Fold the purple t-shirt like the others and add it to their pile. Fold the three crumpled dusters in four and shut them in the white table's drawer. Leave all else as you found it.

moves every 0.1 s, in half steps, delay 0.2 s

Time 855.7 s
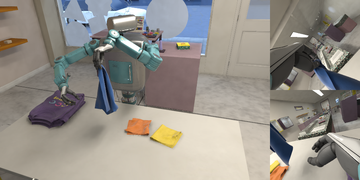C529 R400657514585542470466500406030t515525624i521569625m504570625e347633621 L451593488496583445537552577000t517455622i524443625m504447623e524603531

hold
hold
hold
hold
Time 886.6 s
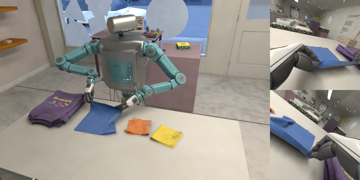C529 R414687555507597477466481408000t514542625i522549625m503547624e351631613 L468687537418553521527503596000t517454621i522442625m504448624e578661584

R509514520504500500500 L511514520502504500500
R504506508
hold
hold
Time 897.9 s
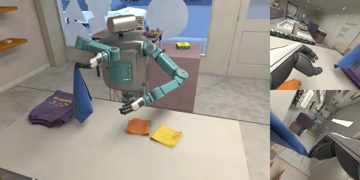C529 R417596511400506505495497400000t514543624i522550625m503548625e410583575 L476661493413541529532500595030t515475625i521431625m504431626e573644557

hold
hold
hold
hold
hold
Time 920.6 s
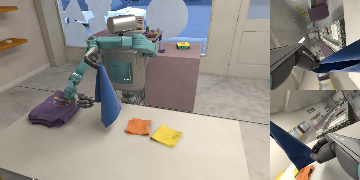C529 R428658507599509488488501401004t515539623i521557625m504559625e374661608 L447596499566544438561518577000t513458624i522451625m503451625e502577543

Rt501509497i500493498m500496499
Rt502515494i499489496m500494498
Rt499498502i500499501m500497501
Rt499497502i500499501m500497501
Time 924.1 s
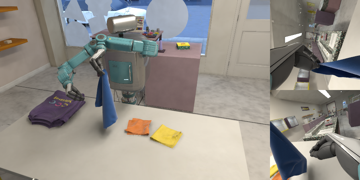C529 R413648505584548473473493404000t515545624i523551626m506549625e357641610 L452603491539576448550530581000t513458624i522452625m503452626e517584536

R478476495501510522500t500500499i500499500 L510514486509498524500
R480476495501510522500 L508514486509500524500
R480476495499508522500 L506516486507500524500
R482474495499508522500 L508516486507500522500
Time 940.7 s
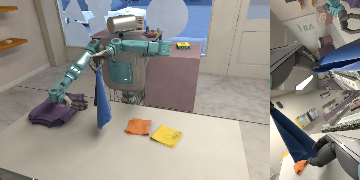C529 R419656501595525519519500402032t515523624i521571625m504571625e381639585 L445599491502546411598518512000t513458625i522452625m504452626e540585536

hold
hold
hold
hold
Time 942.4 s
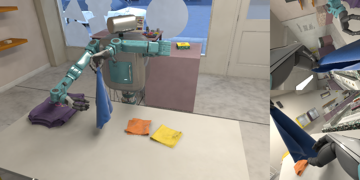C529 R422656500595525519519500402032t515523624i521571625m504571625e382639585 L445599491502546411598518512000t513458625i522452625m504452626e540585536

R530500497
R530498499
R528498501
R524500503
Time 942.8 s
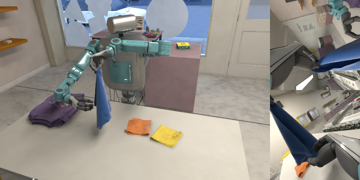C529 R430656500595525519519500402032t515523624i521571625m504571625e384642585 L445599491502546411598518512000t513458625i522452625m504452626e540585536

R524500505
R524500505
R526500505e496504506
R526500505
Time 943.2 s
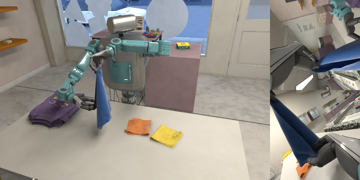C529 R434656500595525519519500402032t515523624i521571625m504571625e384644586 L445599491502546411598518512000t513458625i522452625m504452626e540585536

R522498505
R514500502
hold
R500500500
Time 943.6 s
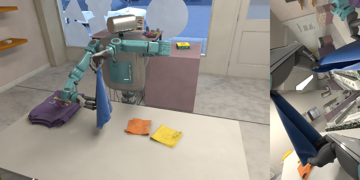C529 R440656501595525519519500402032t515523624i521571625m504571625e384645587 L445599491502546411598518512000t513458625i522452625m504452626e540585536

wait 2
R498500500t500503500i500498500m500497500
Rt500505500i500496500m500495500
R496500500i500496500m500495500
Rt500504500i500496500m500495500
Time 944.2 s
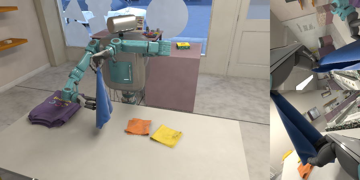C529 R439656501595525519519500402028t515525624i521569625m504568625e384645588 L445599491502546411598518512000t513458625i522452625m504452626e540585536

Rt500504500i500496500m500495500
Ri500496500m500495500
Rt500504500i500496500m500495500
Rt500504500i500496500m500495500
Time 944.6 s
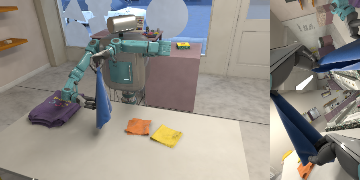C529 R439656501595525519519500402018t515530624i521564625m504562625e384645588 L445599491502546411598518512000t513458625i522452625m504452626e540585536

Rt500504500i500496500m500495500
Rt500504500i500495500m500494500
Rt500504500i500495500m500494500
Rt500504500i500495500m500494500
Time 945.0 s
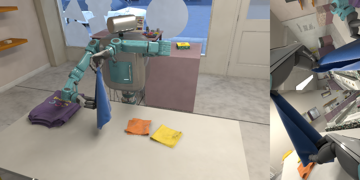C529 R439656501595525519519500402009t515534624i521560625m504557626e384645588 L445599491502546411598518512000t513458625i522452625m504452626e540585536

Rt500504500i500495500m500494500
Rt500504500i500495500m500494500
Rt500505500i500494500
Rt500506500i500494499
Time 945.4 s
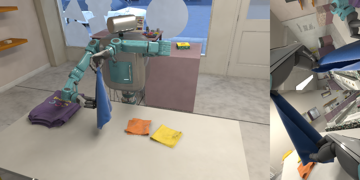C529 R439656501595525519519500402000t515537625i521554626m504550626e384645588 L445599491502546411598518512000t513458625i522452625m504452626e540585536

Rt500504499i500495499
Rt501519493i499488495m501492495
Rt503531486i498480491m502488493
Rt505539480i497476487m502485491
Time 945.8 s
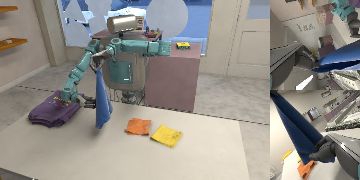C529 R439656501595525519519500402000t515537626i521552626m503550627e384645588 L445599491502546411598518512000t513458625i522452625m504452626e540585536

Rt504537481
Rm502489493
hold
hold
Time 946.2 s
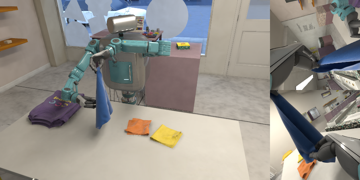C529 R439656501595525519519500402000t516540625i521551626m504545625e384645588 L445599491502546411598518512000t513458625i522452625m504452626e540585536

hold
hold
hold
hold
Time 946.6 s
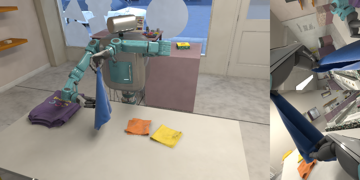C529 R439656501595525519519500402000t516540625i522552626m505546625e384645588 L445599491502546411598518512000t513458625i522452625m504452626e540585536

hold
hold
hold
hold
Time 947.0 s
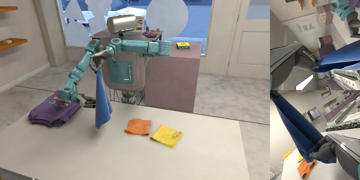C529 R439656501595525519519500402000t516540625i522552626m505546625e384645588 L445599491502546411598518512000t513458625i522452625m504452626e540585536

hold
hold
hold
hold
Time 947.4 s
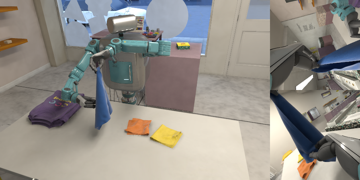C529 R439656501595525519519500402000t516540625i522552626m505546625e384645588 L445599491502546411598518512000t513458625i522452625m504452626e540585536

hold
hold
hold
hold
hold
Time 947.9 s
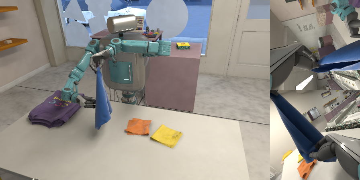C529 R439656501595525519519500402000t516540625i522552626m505546625e384645588 L445599491502546411598518512000t513458625i522452625m504452626e540585536

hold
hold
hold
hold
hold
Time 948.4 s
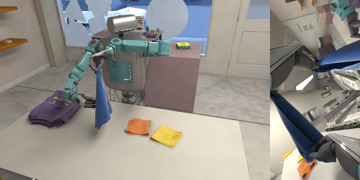C529 R439656501595525519519500402000t516540625i522552626m505546625e384645588 L445599491502546411598518512000t513458625i522452625m504452626e540585536

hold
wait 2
R484494501500506510500 L504502494508496508500
R470488503497510518500 L506504490516490515500e506502500
R464484505495512520500 L508504488517488519500
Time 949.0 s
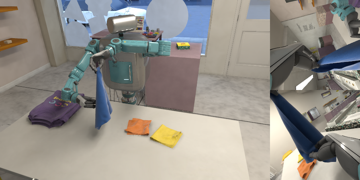C529 R439656501595526518519500402000t516540625i522552626m505546625e382645588 L445599491502546411597519512000t513458625i522452625m504452626e540585536

R466484505495514518500 L508504488515488519500
R466484503495514518500 L510504486517488519500
R468484505495512520500 L510506488517488519500
R468482503495512520500 L510506488515488519500
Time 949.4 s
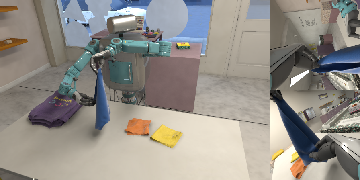C529 R431653502591540508509499400000t516540625i522552626m505546625e372643593 L447600489503557418593529524000t513458625i522452625m504452626e541587535

R468482503497514520500 L510508488515488519500
R468482503497514518500 L508508490517488519500
R470480503495514518500 L506510490517488519500
R470480501495512520500 L506512488517488519500
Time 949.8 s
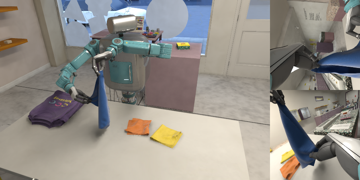C529 R425650502586552499501497400000t516540625i522552626m505546625e366639596 L449602487501566425586537534000t513457625i522452625m504452626e541589535

R470480501495512520500 L508510488515488519500
R472480501497514520500 L506512490515488519500e506504500
R472478501497514520500 L504512492517488519500e504504500
R472476501495514520500 L504512492517488519500e502510498
